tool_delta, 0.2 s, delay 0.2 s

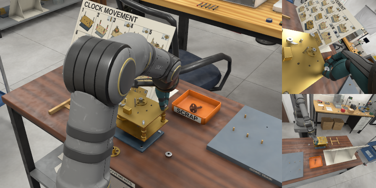R 59 584 784, 0 100 -1, 20 1 98, 10, tips 12 29 104, 21 50 105, 5 53 106. Base. Camera 702, 0 57 82, 100 1 0

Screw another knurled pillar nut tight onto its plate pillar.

R499501500499500578490t501510496i499493498m499489496 B500500500
